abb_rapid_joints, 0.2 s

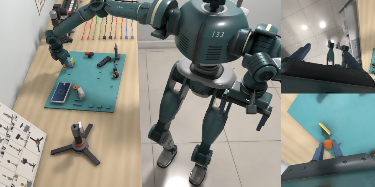R joints 62 87 -101 50 108 -68 -35, 218 -734 51, -20 -1 -98, 8 100 -2, 29. L joints 129 57 -107 112 -65 98 -127, 387 253 372, 0 0 -100, 0 -100 0, 110. Torso joints 396. Base. Camera 1003 269 1025, -59 -37 -71, -53 85 0
T_ROB_R: MoveAbsJ [61.6,86.5,-101.5,49.8,108.3,-67.7,-35.3], vmax, fine, tool0;
T_ROB_R: g_MoveTo 29.0;
T_ROB_L: MoveAbsJ [129.2,57.4,-107.1,112.2,-64.8,97.6,-126.6], vmax, fine, tool0;
T_ROB_L: g_MoveTo 110.0;
Set_torso [396.3];
Set_base [0.0,0.0,0.0];

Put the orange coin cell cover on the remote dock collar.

T_ROB_R: MoveAbsJ [65.1,94.8,-97.7,68.8,98.2,-64.6,-18.2], vmax, fine, tool0;
T_ROB_R: g_MoveTo 0.0;
Set_base [-0.1,0.1,0.0];
